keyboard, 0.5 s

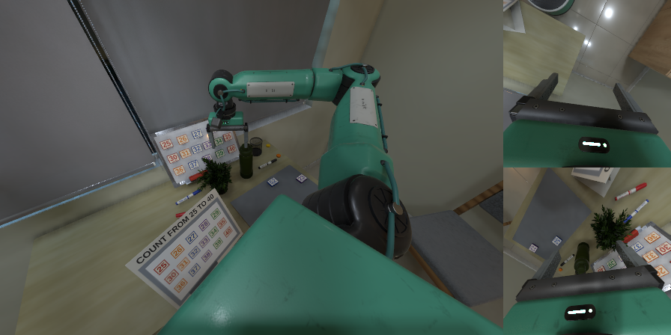R -81 386 503, 1 100 0, -100 1 -3, 110. L -664 184 -175, 0 100 0, -64 0 -77, 110. Base. Head -50 45. Camera 1487, 0 71 70, 100 0 0

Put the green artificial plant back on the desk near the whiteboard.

esc
